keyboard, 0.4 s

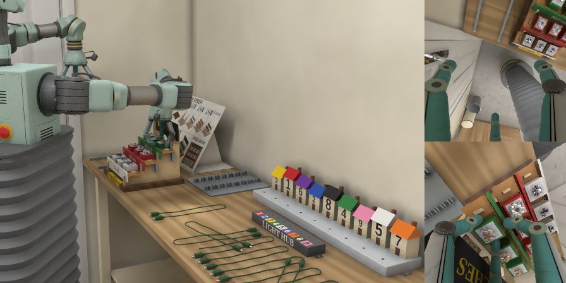R -198 517 2058, -5 100 -1, -83 -4 55, 46, tips 0 -35 146, 21 12 144, -29 18 147. L -533 326 2177, 0 100 0, 97 0 -24, 142, tips 0 82 147, 71 -41 147, -71 -41 147. Base. Camera 666, 0 24 97, 100 -1 0

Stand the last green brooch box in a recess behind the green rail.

R> a1 r21 s7 z19 thumb 0 -5 0 index 10 6 3 middle -7 3 0
